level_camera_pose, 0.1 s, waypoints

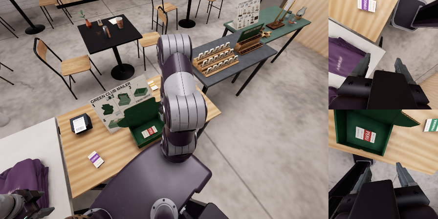R 17 716 394, 0 100 -1, 53 1 85, 72. L -474 640 -46, 0 100 1, 77 1 -64, 72. Base. Camera 1750, 0 86 52, 100 0 0
R504679348500600499553501585072 L382660239500600501577501436072 B500500500

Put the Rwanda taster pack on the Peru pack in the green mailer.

L382660238500600501578501437072
